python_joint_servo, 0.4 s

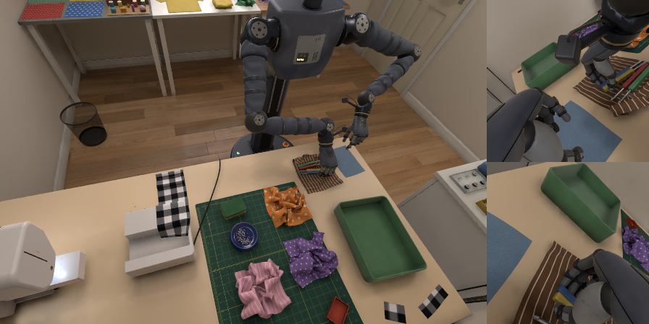R joints 51 13 -90 94 14 -81 87, 478 42 768, 0 0 -100, 100 3 0, 23, tips 16 27 124, 21 66 125, 4 63 125, -12 60 122, -28 62 109. L joints 42 71 -87 130 0 -37 83, 395 182 828, 11 -24 -96, -94 30 -18, 25, tips 15 -19 124, 15 -75 125, 6 -43 74, -10 -40 66, -22 -39 60. Torso joints 710. Base. Camera 954 -574 1677, -54 23 -81, 28 96 8
right.servo_j([0.886, 0.226, -1.567, 1.647, 0.244, -1.411, 1.510])
right.gripper.move(0.023)
right.move_thumb(0.016, 0.027, 0.124)
right.move_index(0.021, 0.066, 0.125)
right.move_middle(0.004, 0.063, 0.125)
right.move_ring(-0.012, 0.060, 0.122)
right.move_little(-0.028, 0.062, 0.109)
left.servo_j([0.733, 1.240, -1.525, 2.276, 0.007, -0.653, 1.452])
left.gripper.move(0.025)
left.move_thumb(0.015, -0.019, 0.124)
left.move_index(0.015, -0.075, 0.125)
left.move_middle(0.006, -0.043, 0.074)
left.move_ring(-0.010, -0.040, 0.066)
left.move_little(-0.022, -0.039, 0.060)
torso.move(0.710)
base.move(0.000, 0.000, 0.000)

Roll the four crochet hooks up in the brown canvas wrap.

right.servo_j([0.891, 0.227, -1.561, 1.659, 0.250, -1.423, 1.506])
right.gripper.move(0.008)
right.move_thumb(0.015, 0.034, 0.122)
right.move_index(0.021, 0.063, 0.124)
right.move_middle(0.004, 0.061, 0.124)
right.move_ring(-0.013, 0.058, 0.121)
right.move_little(-0.028, 0.063, 0.109)
left.move_middle(0.007, -0.044, 0.075)
left.move_little(-0.021, -0.039, 0.059)
